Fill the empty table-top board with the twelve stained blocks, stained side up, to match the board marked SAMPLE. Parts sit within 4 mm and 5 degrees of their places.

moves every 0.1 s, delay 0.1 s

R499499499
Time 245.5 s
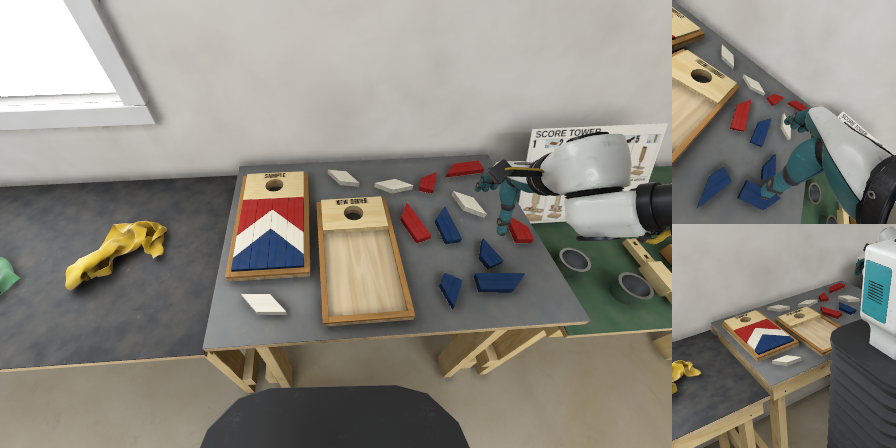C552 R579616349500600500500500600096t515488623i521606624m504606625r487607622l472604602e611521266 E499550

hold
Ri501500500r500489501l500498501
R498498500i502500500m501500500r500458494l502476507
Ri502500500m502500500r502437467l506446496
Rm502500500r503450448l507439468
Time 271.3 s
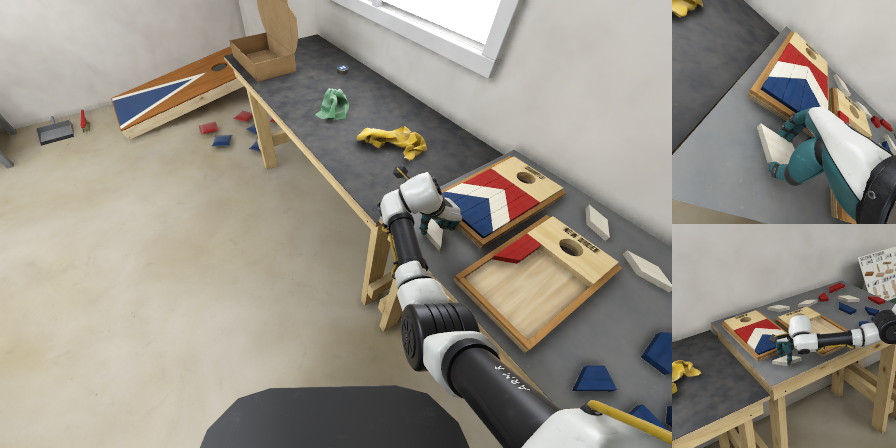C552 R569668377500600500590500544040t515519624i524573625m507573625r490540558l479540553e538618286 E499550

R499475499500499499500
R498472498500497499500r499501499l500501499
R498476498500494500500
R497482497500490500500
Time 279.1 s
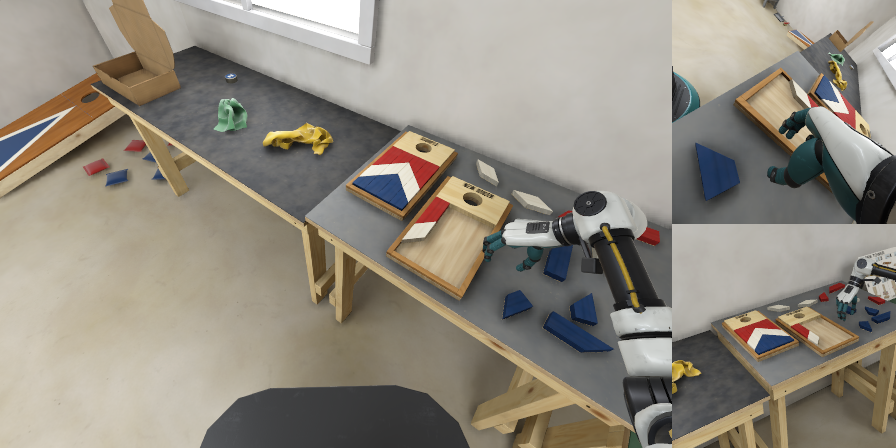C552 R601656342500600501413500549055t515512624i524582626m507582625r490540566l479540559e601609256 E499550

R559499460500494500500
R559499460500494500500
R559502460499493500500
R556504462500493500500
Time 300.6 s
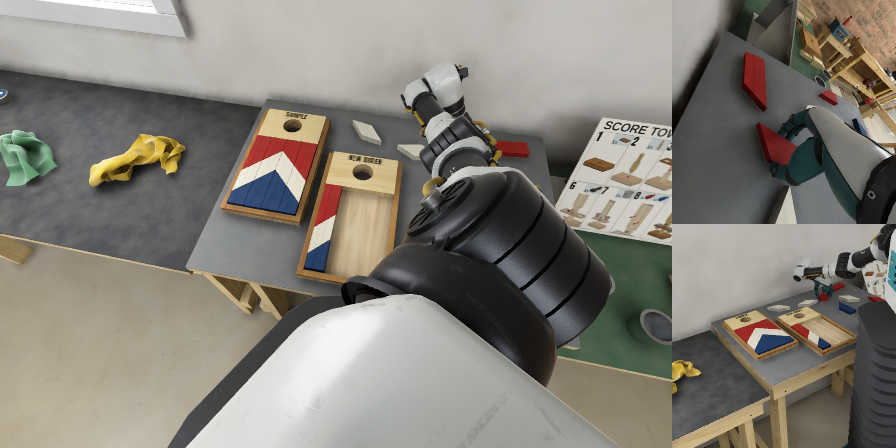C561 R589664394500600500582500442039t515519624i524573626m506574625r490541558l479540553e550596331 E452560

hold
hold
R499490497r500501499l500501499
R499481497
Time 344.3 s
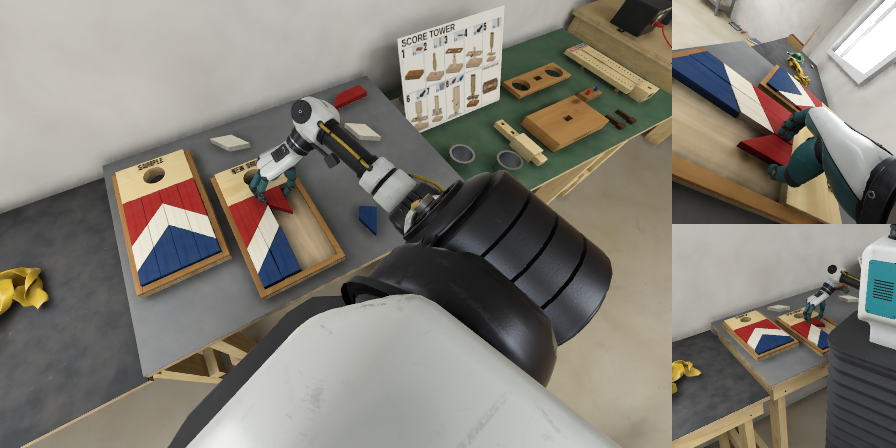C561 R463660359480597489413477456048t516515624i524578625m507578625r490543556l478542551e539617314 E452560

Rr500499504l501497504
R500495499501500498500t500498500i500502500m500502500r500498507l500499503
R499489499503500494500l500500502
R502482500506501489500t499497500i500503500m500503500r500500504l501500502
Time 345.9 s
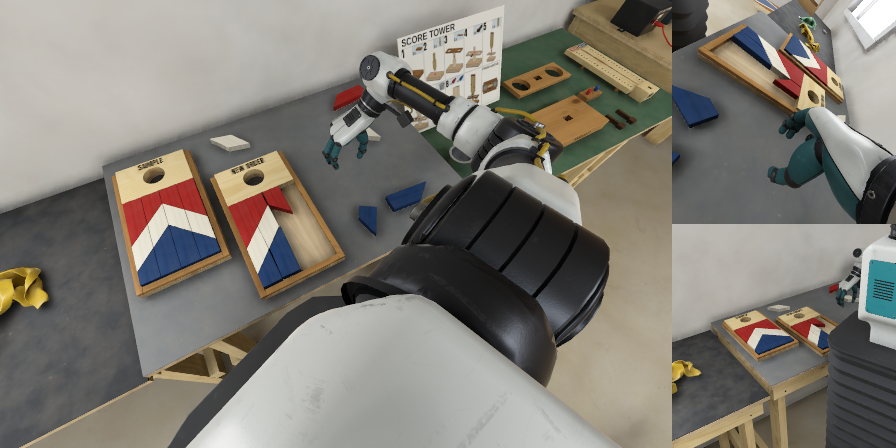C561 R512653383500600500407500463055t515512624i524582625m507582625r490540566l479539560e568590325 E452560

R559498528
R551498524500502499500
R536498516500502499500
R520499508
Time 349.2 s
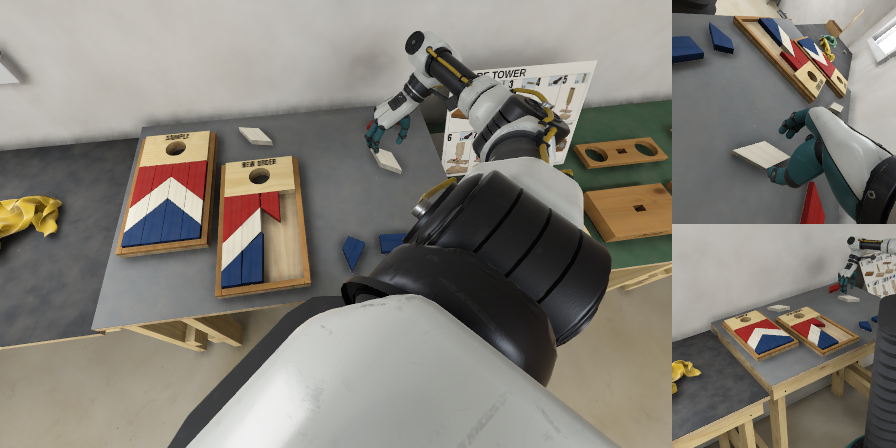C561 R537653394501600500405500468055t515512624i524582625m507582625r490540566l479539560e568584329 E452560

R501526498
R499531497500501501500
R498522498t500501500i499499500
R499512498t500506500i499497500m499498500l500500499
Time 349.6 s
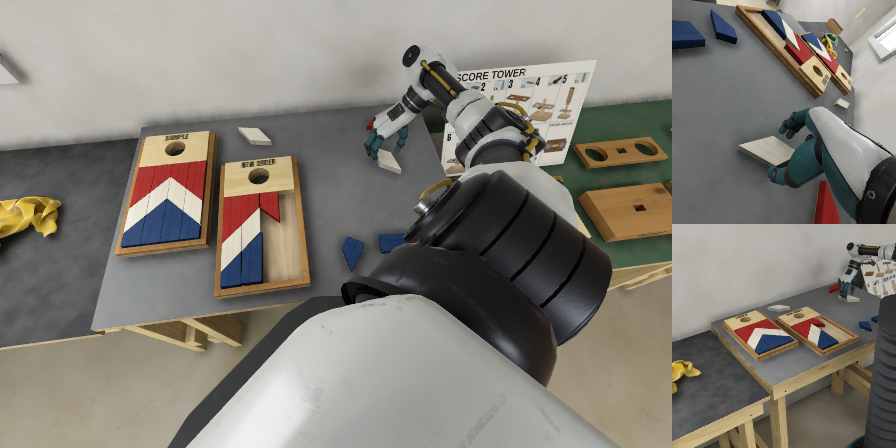C561 R537661394500600500405500468055t515512624i524582625m507582625r490540566l479539560e563589329 E452560

R500506498t500501500i499500500m499500500l500501500
R500501498t500505500i500498500m500497500l500500499
Rt500498500i501500500m500499500l500500501
hold
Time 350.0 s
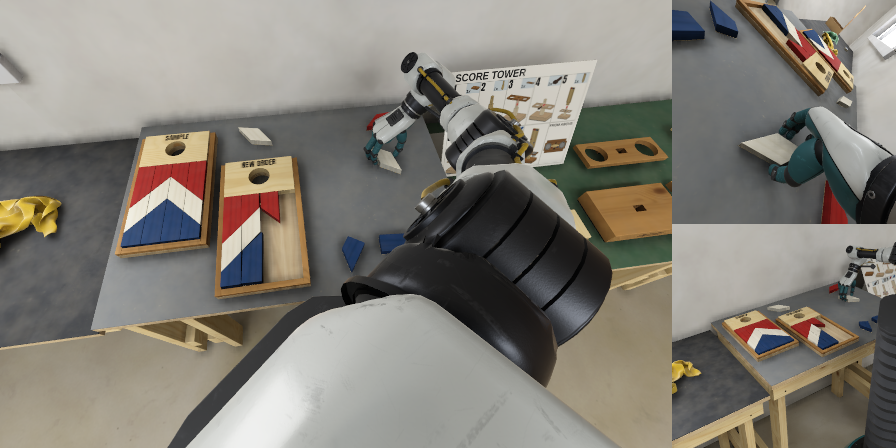C561 R537665394499600500405499468049t515516624i523580625m506580625r490540566l479539559e560592329 E452560

Rt500504500i500495500m500495500
Rt500505500
Ri500495500m500495500
Rt500504500i500495500m500495500
Rt500502500i500499500m500499500
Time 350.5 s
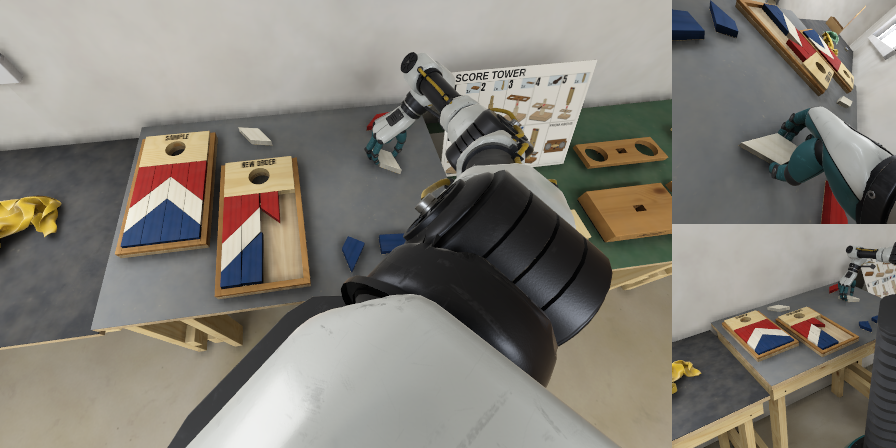C561 R537665394500600500405500468042t515518625i524575626m506575625r490540566l478539560e560592329 E452560

Rt501508499i499497499m500498499r500500499l500500498
Rt501514498i499495499m500496499r500500497l501500497
Rt501515497i499493499m500494498
Rt501515497i500492499m500492498r500500497l501501497
Ri500491498r500500497
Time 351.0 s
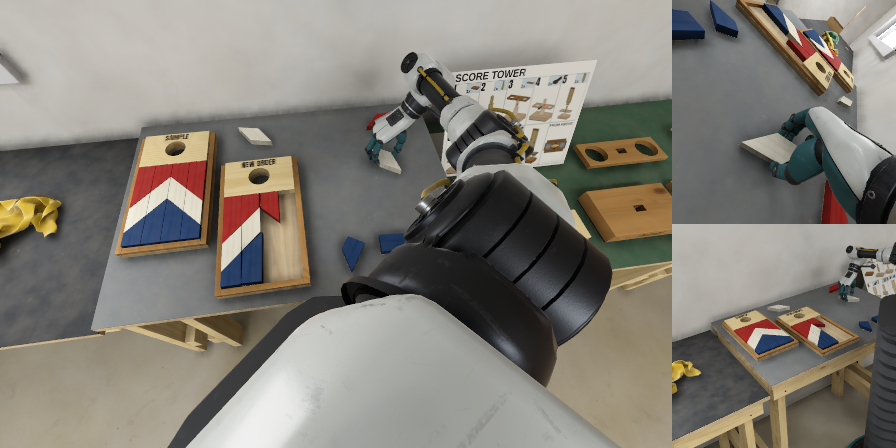C561 R537665394500600500405500468040t515520624i523575625m506575625r490540563l479539557e560592329 E452560

Rl500500498
Rr500500497l500500498
hold
Ri499492499r500501497l500501498
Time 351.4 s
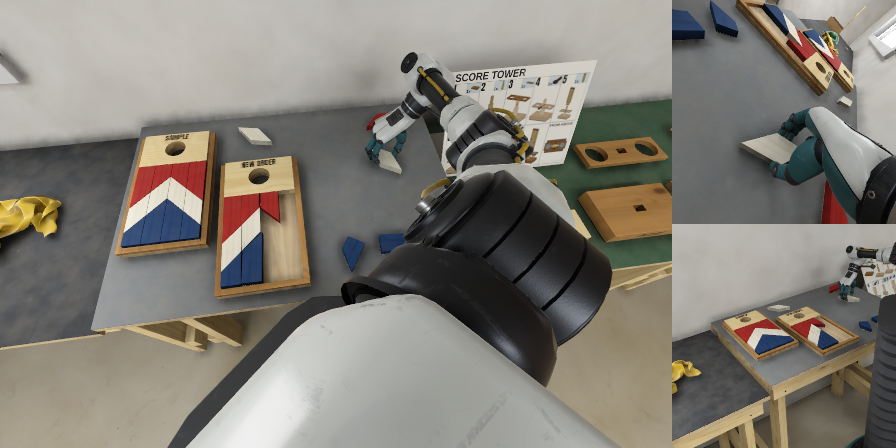C561 R537665394500600500405500468039t515519624i524574625m507574625r490540560l479540554e560592329 E452560

hold
R499497497r500501498l500501498
hold
R500497497
Rr500501499l500501499
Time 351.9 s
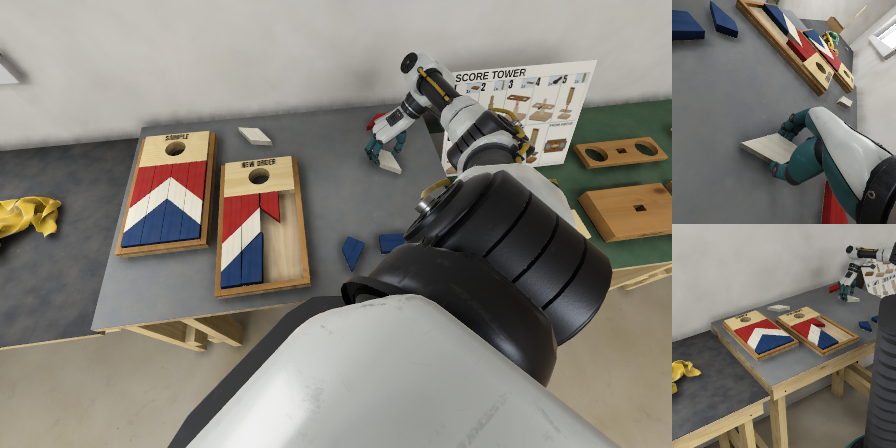C561 R537665394500600500405500468039t515519624i524574625m507574625r490541557l478541552e560592329 E452560

hold
hold
R499489498
R499481498
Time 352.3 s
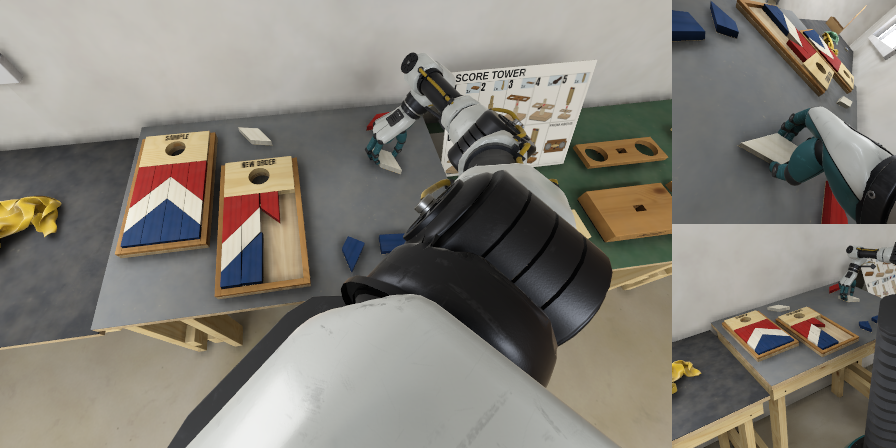C561 R537665394500600500405500468039t515519624i524574625m507574625r490542556l478542551e561592329 E452560

R498473498
R495473496
R490475496
R483481494500501500500
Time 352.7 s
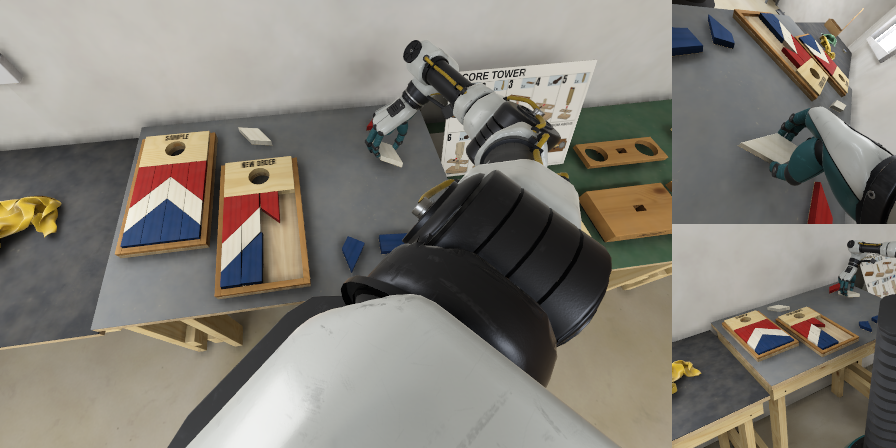C561 R536657394500600500405500468039t515519624i524574625m507574625r490542556l478542551e566587328 E452560

R465489489500503500500
R448495482500504500500
R438498475500505500500
R438498469500505500500
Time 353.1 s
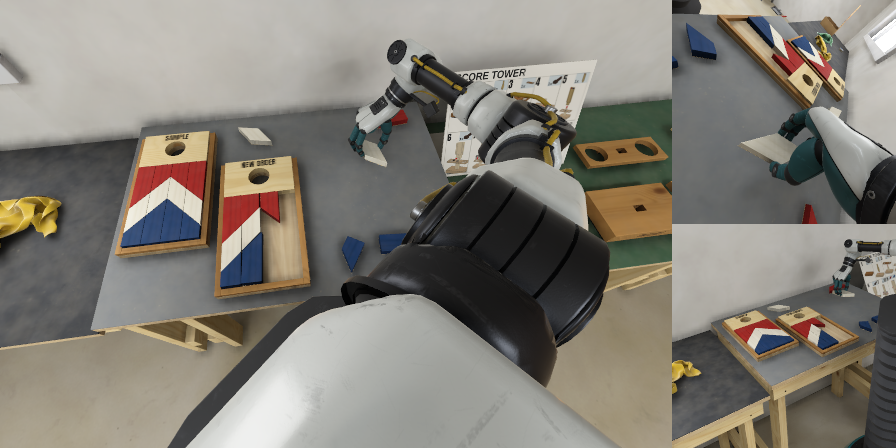C561 R522653389500600500404500472039t515519624i524574625m507574625r490542556l478542551e570585327 E452560

R440498464500505501500
R443498461500504501500
R446498457500504501500
R449498454500504500500
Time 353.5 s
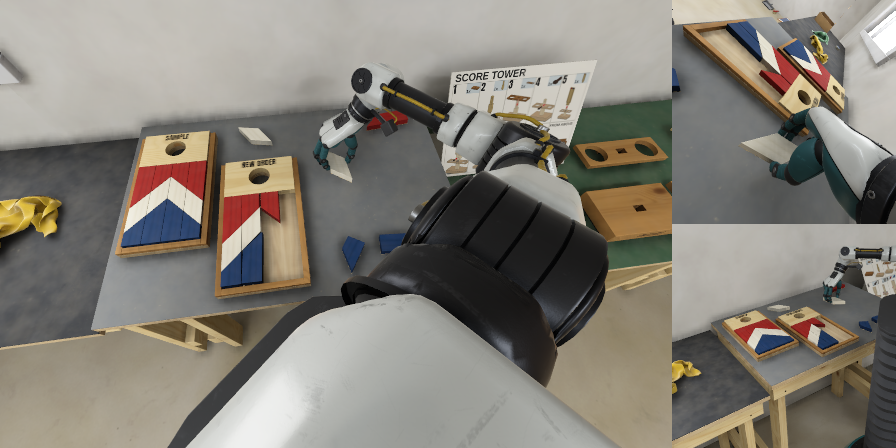C561 R500653377500600500403500477039t515519624i524574625m507574625r490542556l478542551e570591323 E452560

R452499451500504500500
R453499449500504500500
R455499447500504501500
R457499445500503501500
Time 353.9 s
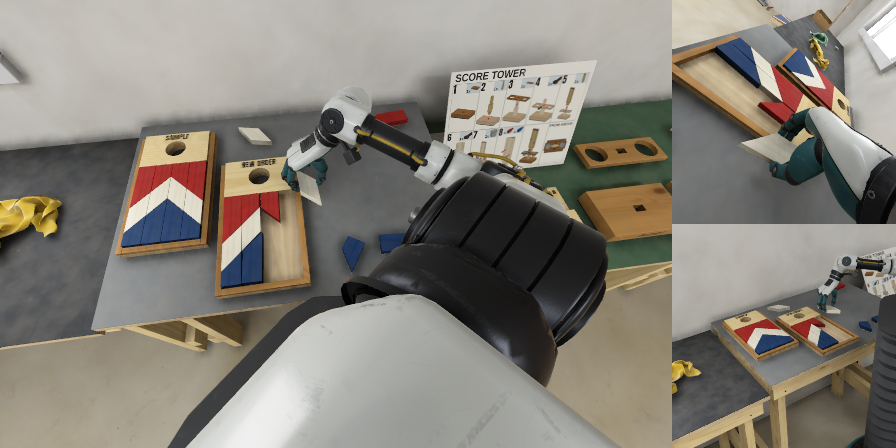C561 R482653360500600500402500483039t515519624i524574625m507574625r490542556l478542551e566604316 E452560

R460501444500503500500
R462503445500503500500
R470504456500503500500
R480504470
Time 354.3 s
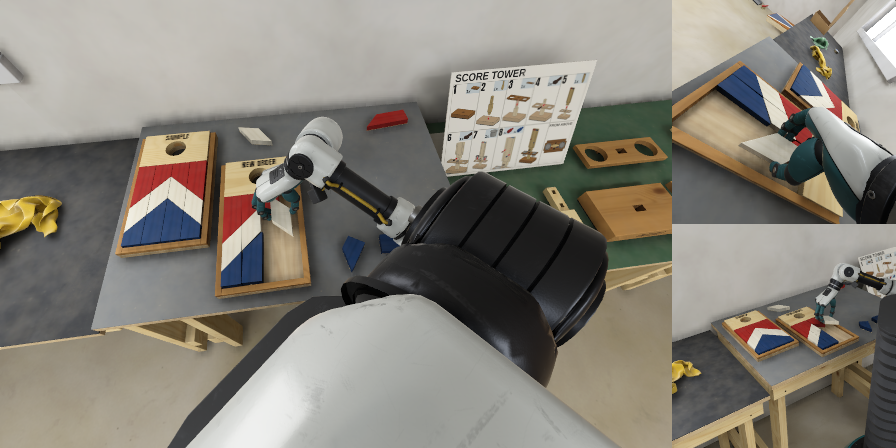C561 R467654340499600500401499487039t515519624i524574625m507574625r490542556l478542551e551623298 E452560

R491503485
hold
hold
hold
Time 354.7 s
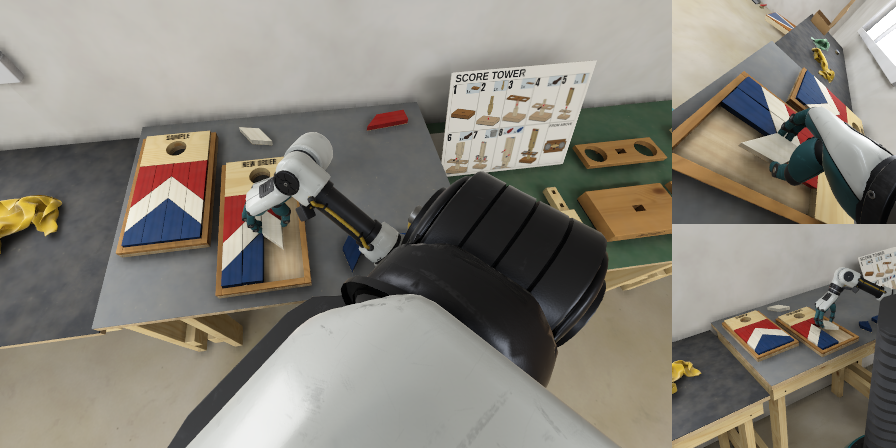C561 R464655335499600500401500488039t515519624i524574625m507574625r490542556l478542551e542630288 E452560

hold
hold
hold
R498499500
R498500501
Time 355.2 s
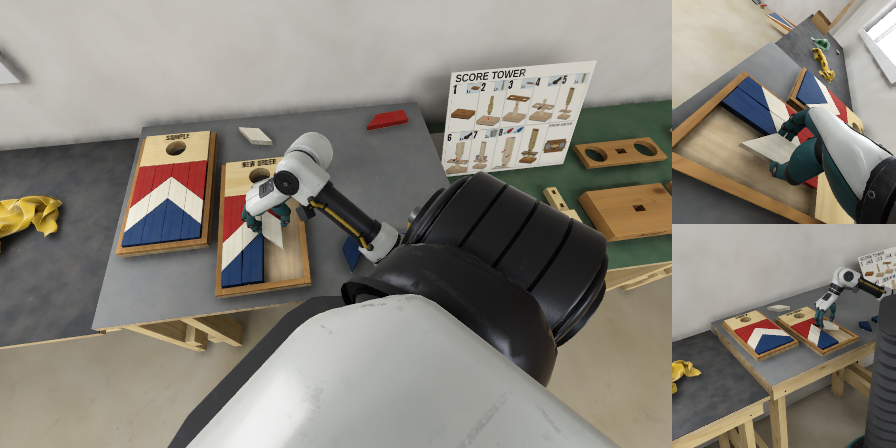C561 R463655335500600500401500488039t515519624i524574625m507574625r490542556l478542551e542630288 E452560

hold
hold
hold
R500503499500501500500
R500508501
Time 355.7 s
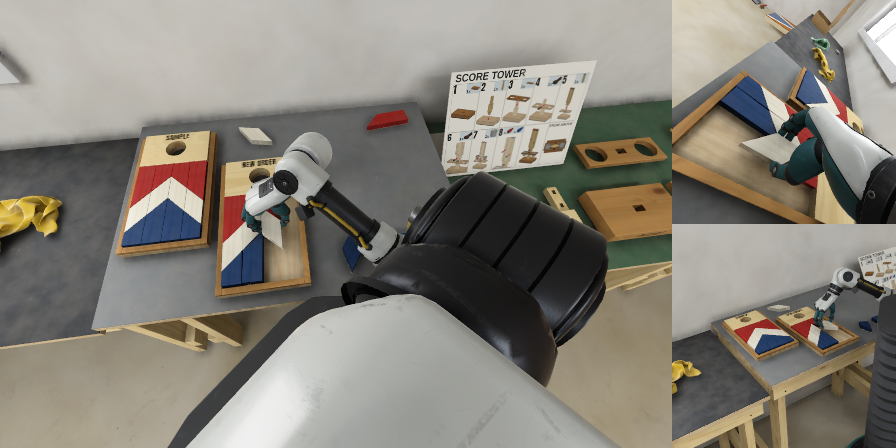C561 R463655335499600500401499488039t515519624i524574625m507574625r490542556l478542551e541630288 E452560

R496508506
R492505511500501501500
R494503510499500506500
R500504505498500512500
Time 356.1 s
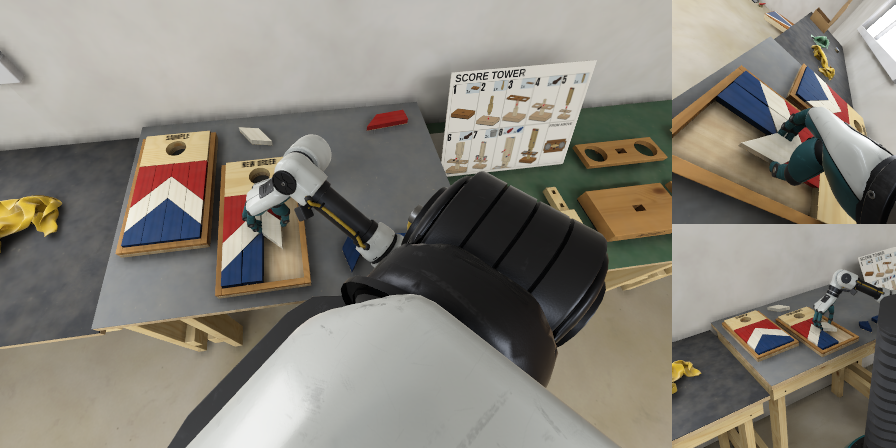C561 R462658337499600500401499489039t515519624i524574625m507574625r490542556l478542551e540630289 E452560

R505504500498500516500
R506504499498500516500
R504503498499500511500
hold
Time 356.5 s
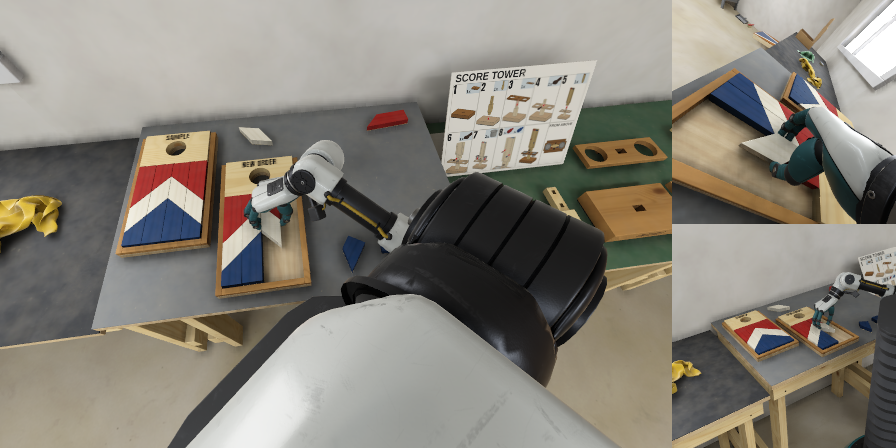C561 R462659338482598498402482489039t515519624i524574625m507574625r490542556l478542551e553625292 E452560

hold
hold
hold
Rt501508499i499496499m500497499
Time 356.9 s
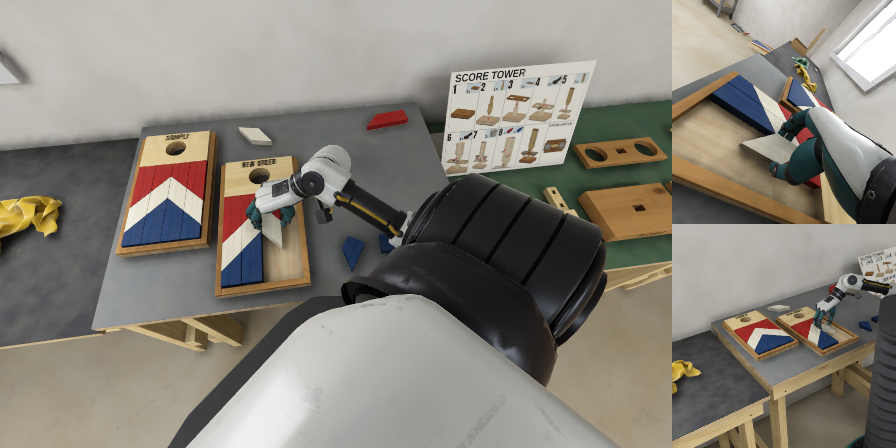C561 R462660338477597498403477489039t515519624i524574625m507574625r490542556l478542551e556624293 E452560

Rt500501500i500499500m500500501
Rt500498500i500502500m500502500
Rt500496500i500504500m500505500
Ri500504500
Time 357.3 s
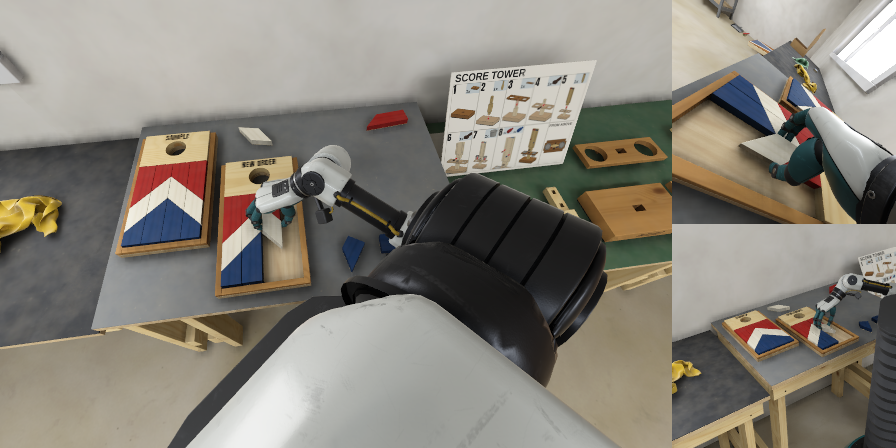C561 R462660338477597498403477489042t515517625i524574625m506574625r490542556l478542551e556624293 E452560

hold
hold
hold
R499496499500500497500t500499500i500502500m500503501r500498503l500500502
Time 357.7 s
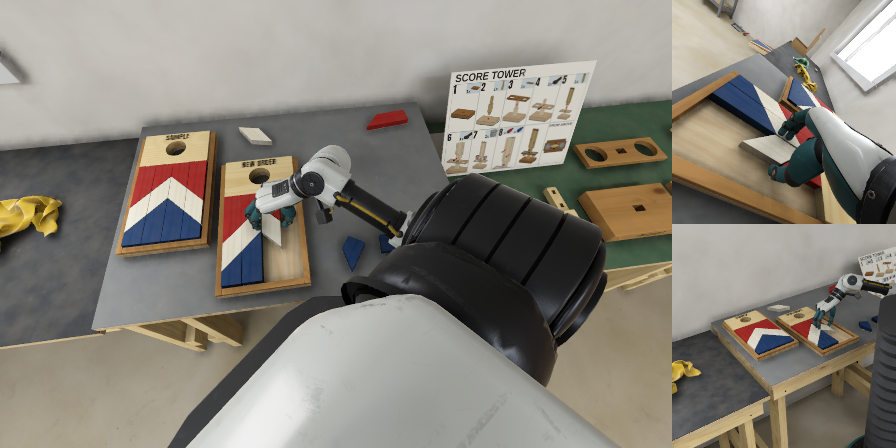C561 R462660338477597498403477489049t515514625i524578625m507579625r490542556l478542551e556624292 E452560

R498489499500500493500r500498506l501498505
R497483500502500488500t500497500i500503500m500504500l501497506
R497480502503501483500t500498500m500501500l500499503
R500483504502503483500r500500502l500500502
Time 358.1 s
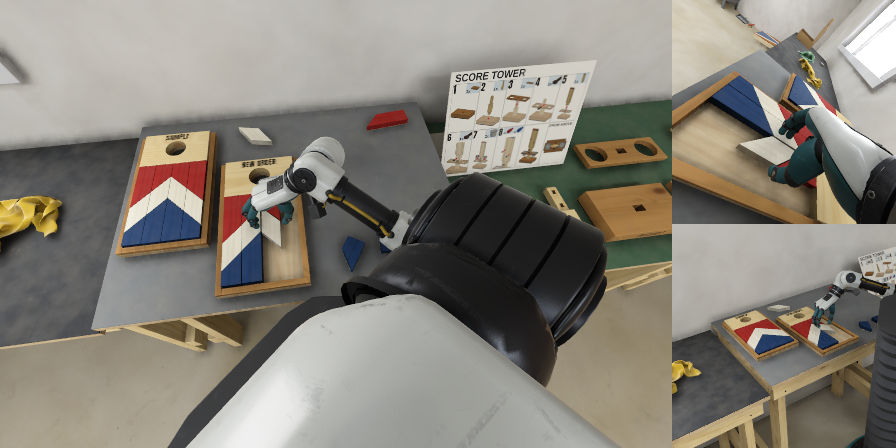C561 R462656338487599499401487489054t515513625i524581625m507582625r490540562l478540556e552625293 E452560

R505488509501505489500r500500502l500500502
R516494520500509495500r500500502
R530497536500515499500r500500502
R541499548500520500500r500500502l501500501
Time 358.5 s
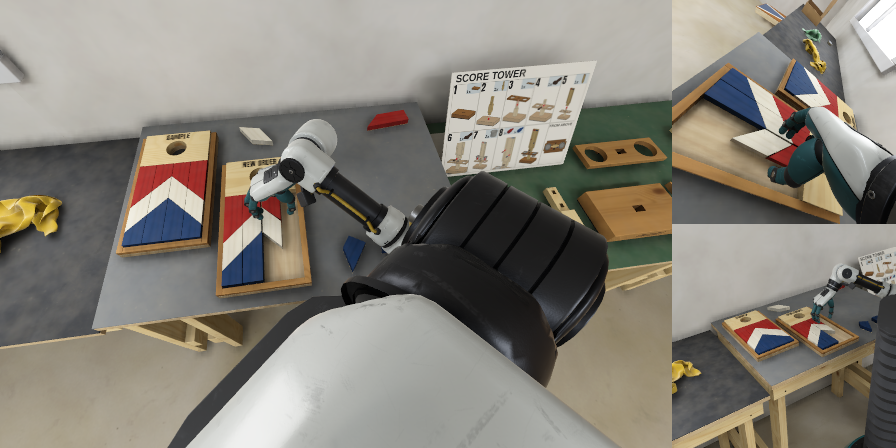C561 R466653342500600500400500495054t515512625i524581625m507582626r490540564l478540558e546626295 E452560

R544499553500523500500
R543499553500523500500
R542498552501523500500l500499501
R543498553501523500500
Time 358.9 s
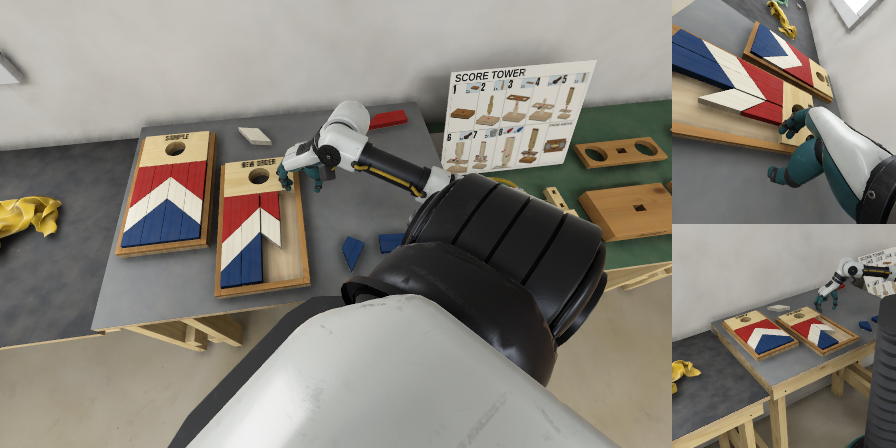C561 R481653360500600499402501522054t515512625i524581625m507582626r490540566l479540559e567609308 E452560

R543499553501523500500
R543499554500523500500
R543499554501523500500
R543498554501523500500
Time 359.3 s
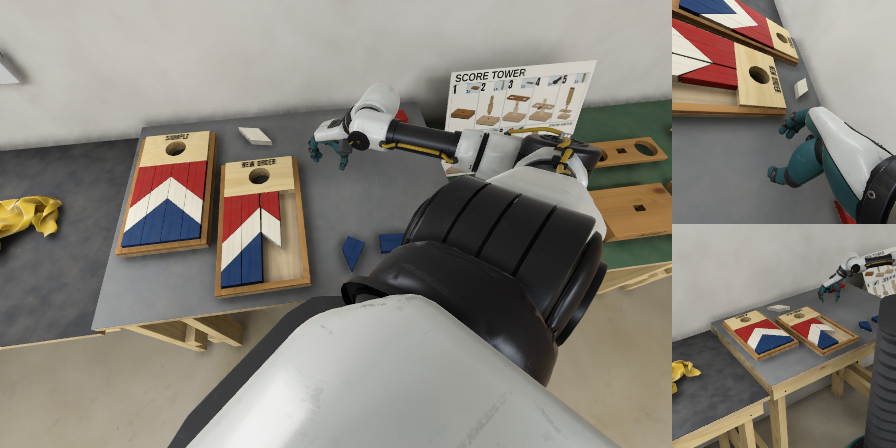C561 R500653382500600499415500553054t515512625i524581625m507582626r490540566l479539560e578590317 E452560

R544499553501523499500
R544498553500524499500
R544499553500524499500
R543499553501523500500
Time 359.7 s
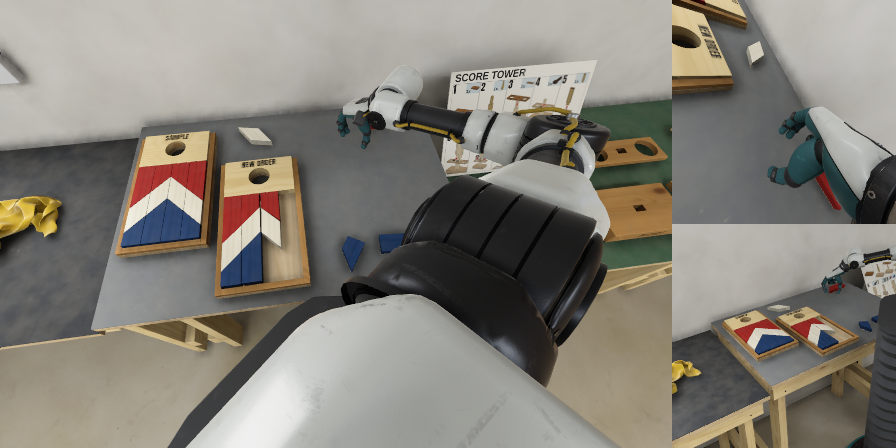C561 R517653403500600499435500576054t515512625i524581625m507582626r490540566l479539560e578584320 E452560

R543499553501523500500
R541500551501522499500
R539503547500521499500
R533507541500518499500
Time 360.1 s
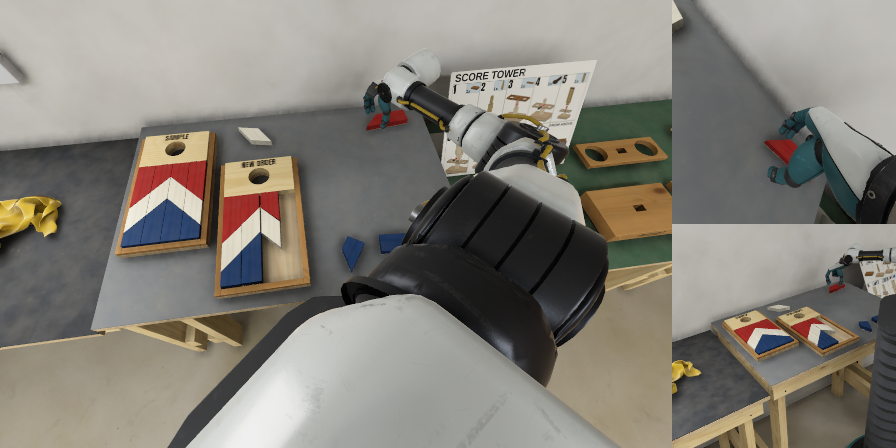C561 R534653423499600500460500592054t515512625i524581625m507582626r490540566l479539560e570591323 E452560

R525508531500514499500
R515508520500510499500
R506505508
hold
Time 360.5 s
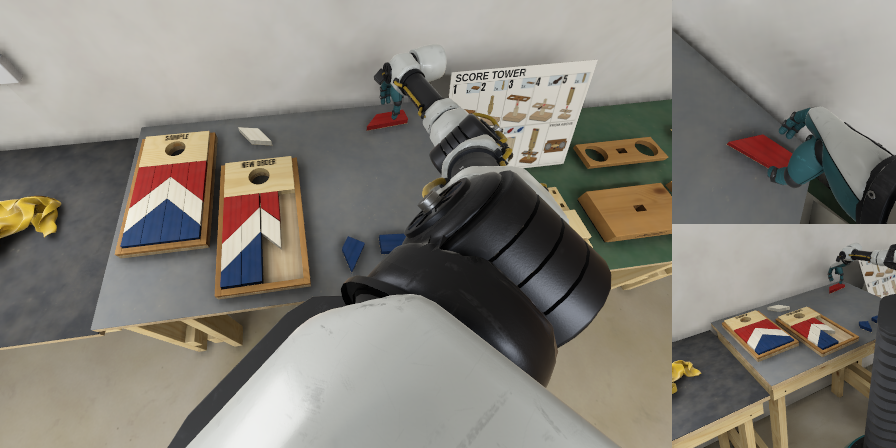C561 R544656434499600499477501597054t515512625i524581625m507582626r490540566l479539560e554595330 E452560

hold
hold
hold
hold
R499497497
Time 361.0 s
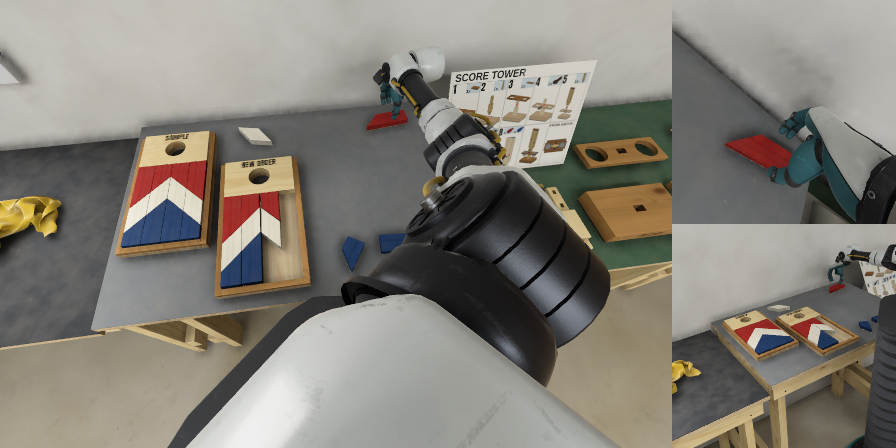C561 R544657434500600499477500597054t515512625i524581625m507582626r490540566l479539560e552595331 E452560

hold
hold
R500497497
hold
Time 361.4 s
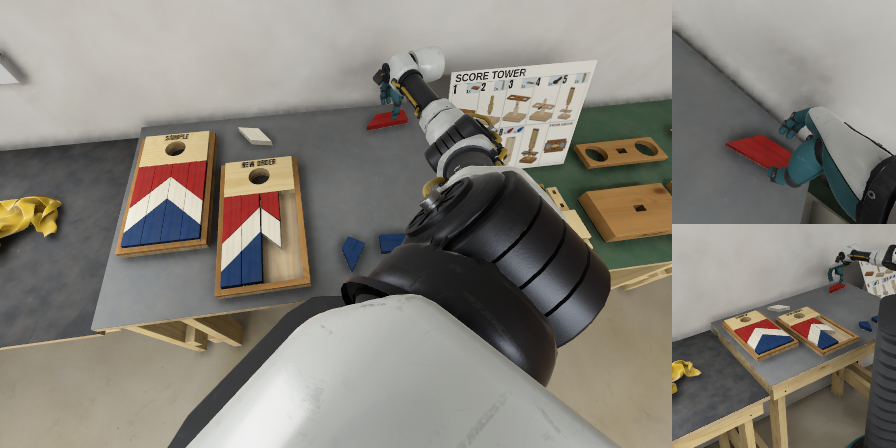C561 R544656434500600499477501597054t515512625i524581625m507582626r490540566l479539560e552595331 E452560

hold
R499502497501499500500
R497510496501497500500
R497516496500496500500
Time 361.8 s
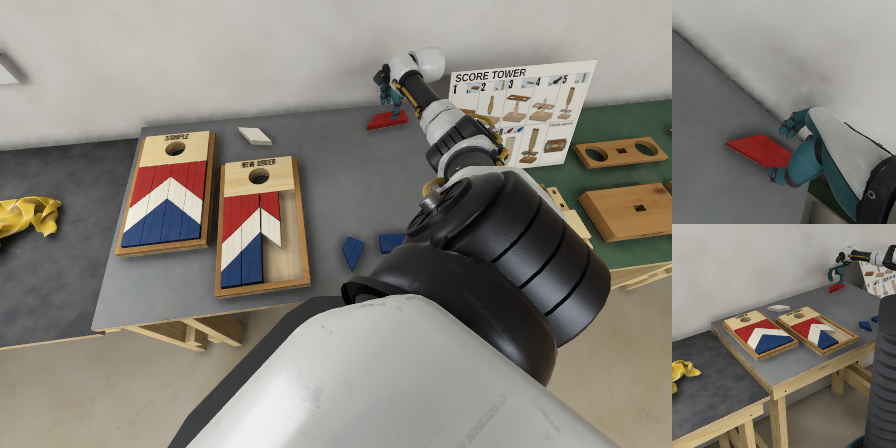C561 R544656434500600500477500597054t515512625i524581625m507582626r490540566l479539560e553595331 E452560

R498517497t500501500i500499500m500499500
R499513498t500504500i500498500m500498500l500500499
R499508497t500509499i499496500m500496499r500501498l500500498
R499502497t500501500i500499500m500499500r500501500l501500500
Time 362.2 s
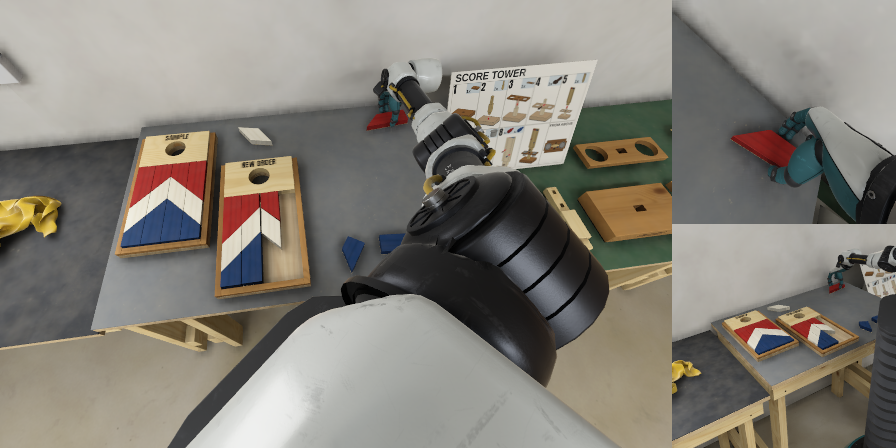C561 R543664434500600500473500596051t515514625i524580625m507580626r490540566l479539559e548596332 E452560

Rt500497500i500501500r500500501l500500501
Rl500500501
Rt500501500i500499500m500499500
Rt500505500i500495500m500495500
